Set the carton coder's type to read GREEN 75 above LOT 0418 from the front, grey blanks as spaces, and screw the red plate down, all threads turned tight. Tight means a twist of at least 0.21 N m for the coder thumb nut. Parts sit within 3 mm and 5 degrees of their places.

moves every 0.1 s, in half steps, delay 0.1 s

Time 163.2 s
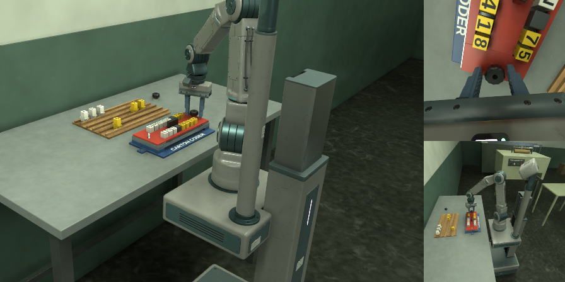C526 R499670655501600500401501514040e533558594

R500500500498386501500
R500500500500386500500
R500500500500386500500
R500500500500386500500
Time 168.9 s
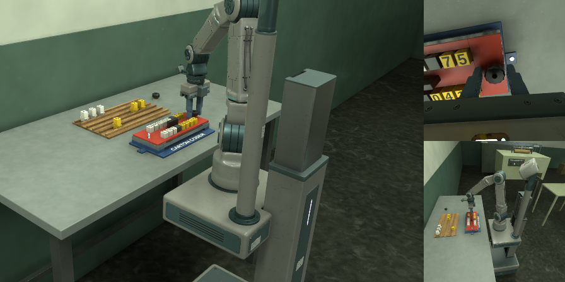C526 R499670655501600500563500578040e532558594

R500500500500476500500
R500500500500434500500
R500500500500400500500
R500500500498386501500
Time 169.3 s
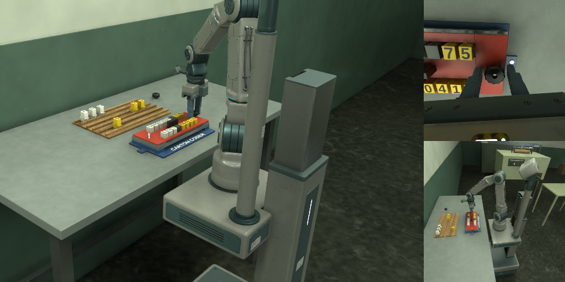C526 R499670655501600500538500593040e532558594

R500500500498386501500
R500500500500386500500
R500500500500386500500
R500500500500384500500
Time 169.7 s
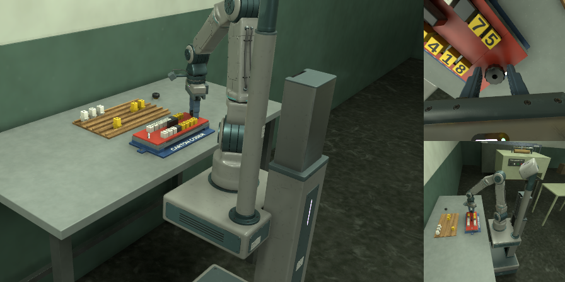C526 R499670655501600500459501591040e532558594

R500500500500384500500
R500500500500386500500
R500500500500386500500
R500500500498386501500e508502506
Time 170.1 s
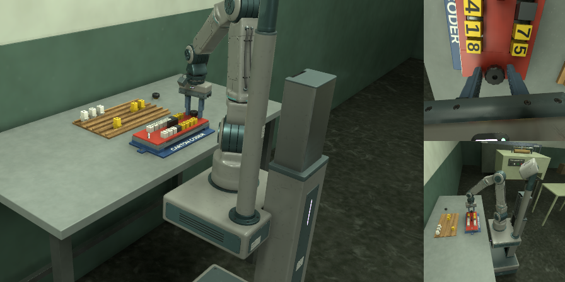C526 R499670655501600500406501534040e532558594

R500500500498386501500
R500500500500386500500
R500500500500384500500
R500500500500384500500
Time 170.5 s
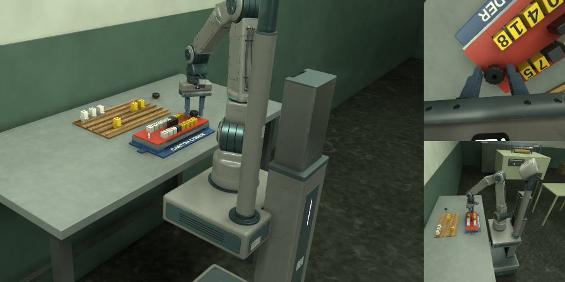C526 R499671655501600500410500456040e533558595

R500500500500386500500
R500500500500386500500
R500500500500386500500
R500500500500384500500
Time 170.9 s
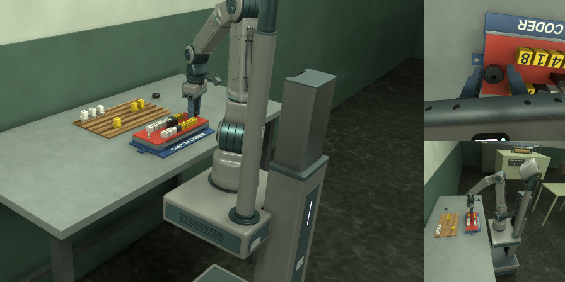C526 R499670655501600500470500405040e533558595

R500500500500384500500
R500498500500386500500e509500504
R500500500500386500500
R502500501500386500500
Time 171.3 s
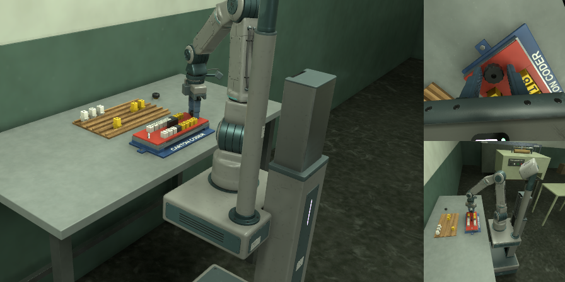C526 R499670655501600500548499412040e534558595

R499500498500384500500
R500500500500386500500
R500500500500410500500
R500500500500452500500
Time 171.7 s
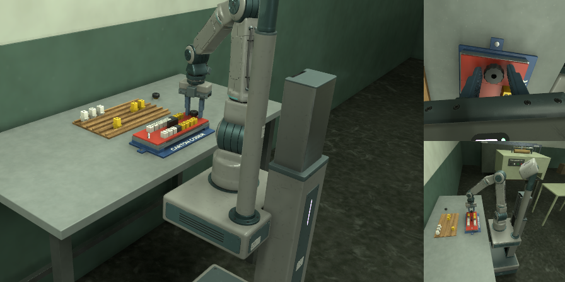C526 R499671655501600500596499473040e535558596

hold
hold
R500500500500500500484
hold
